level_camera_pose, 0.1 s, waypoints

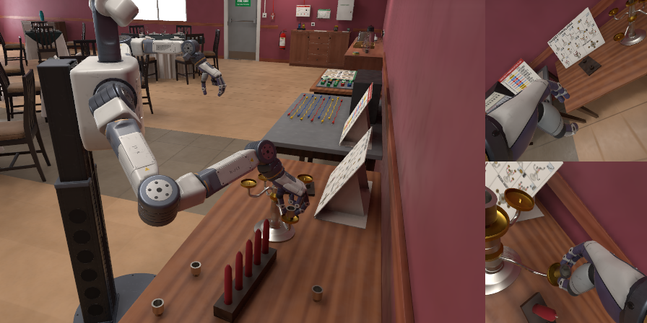R 157 590 984, -1 100 1, 100 1 3, 22, tips 14 28 124, 24 66 125, 6 65 125, -10 41 57, -22 41 52. L -134 395 1698, 0 100 0, -97 0 24, 55, tips 15 -12 125, 24 -82 125, 6 -82 126, -10 -40 66, -21 -39 59. Base. Camera 769, 1 40 92, 100 -2 0
R539647496499600501600501503022t500500500i500500500m500500500r500500500l500500500 L467599675500600500403500524055t500500500i500500500m500500500r500500500l500500500 B500500500

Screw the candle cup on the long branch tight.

R540647496500600500597500474007t502511497i499495499m500495498 L467599674500600500403500524055l500500498
